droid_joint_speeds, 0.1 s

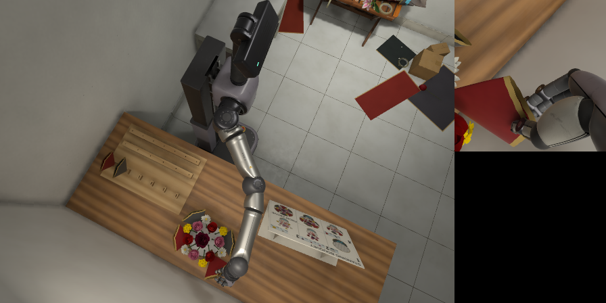R joints 83 35 -101 49 96 -68 -74, 313 -714 253, -64 -33 -69, 76 -39 -52, 4, tips 12 29 104, 17 46 105, 4 46 105, -11 42 102. Torso joints 828. Base. Camera 231 -488 1427, -9 21 -97, 90 44 1

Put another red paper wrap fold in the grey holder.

[-0.06, 0.42, 0.00, -0.90, -0.09, 0.11, 0.52, 1.00, 0.000, 0.000, 0.000, 0.000, 0.000, 0.000, 0.001, 0.011, 0.011, 0.005, -0.009, -0.002, 0.000, 0.000, 0.000, 0.00]
